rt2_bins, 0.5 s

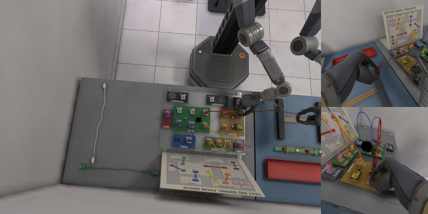R 594 -35 53, 45 -13 -88, -6 -99 12, 6, tips 16 32 124, 16 61 126, 6 45 63, -10 43 56, -22 42 51. L 618 195 182, -4 -53 -85, -100 8 0, 8, tips 15 -31 125, 16 -62 126, 7 -45 63, -10 -43 56, -22 -42 51. Base. Camera 884 -447 1206, -24 -2 -97, -10 100 1

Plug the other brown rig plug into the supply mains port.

0 128 128 123 130 129 137 255 128 128 128 128 128 128 128 128 128 128 128 128 128 128 128 128 128 128 128 128 128 255 128 128 128 128 128 128 128 128 128 128 128 128 128 128 128 128 128 128
